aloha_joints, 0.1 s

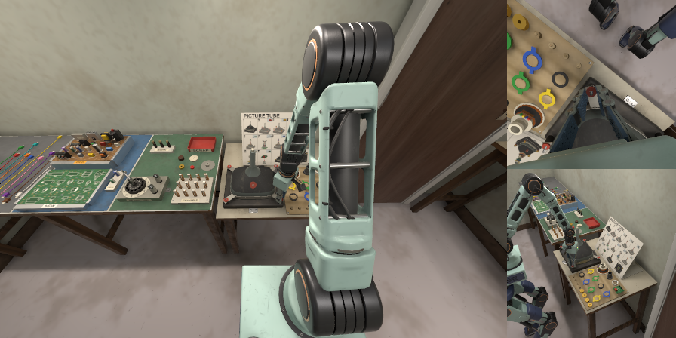R joints -4 35 -3 125 5 20 -57, 417 7 70, 0 0 -100, -80 60 0, 22. Torso joints 327. Base. Camera -2 135 752, 66 0 -75, 0 -100 0
[-0.064, 0.616, -0.053, 2.179, 0.089, 0.347, -0.994, 0.16, 0.327, 0.000, 0.000, 0.000]

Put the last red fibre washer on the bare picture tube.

[-0.064, 0.620, -0.054, 2.170, 0.089, 0.361, -0.993, 0.24, 0.327, 0.000, 0.000, 0.000]
